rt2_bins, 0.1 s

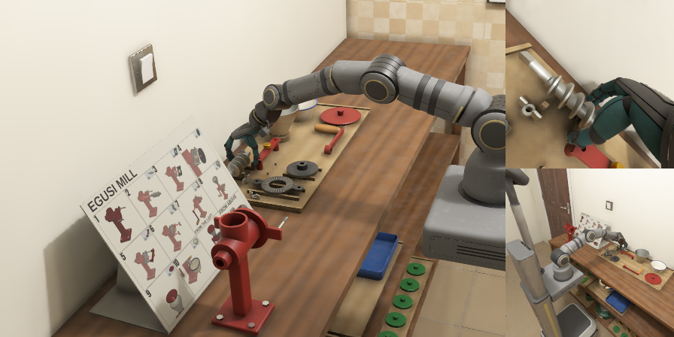R 709 -77 45, 2 0 -100, 100 0 2, 58, tips 13 3 104, 18 74 106, 3 75 105. Base. Camera -59 1409 909, 39 -79 -47, -91 -41 -8

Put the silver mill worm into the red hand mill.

0 128 128 128 128 128 128 70 128 128 128 128 128 128 128 128 128 128 128 128
